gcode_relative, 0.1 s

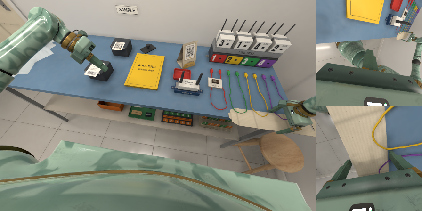R 445 -558 811, 1 0 -100, 100 1 1, 110. L 475 311 1006, -5 -64 -77, -6 -76 64, 0. Base. Camera 127 11 1365, 48 8 -87, 16 -99 0

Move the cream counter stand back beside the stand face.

T1 G91 G1 X0.0 Y0.0 Z0.0 A0.0 B0.0 C0.0 S110.0
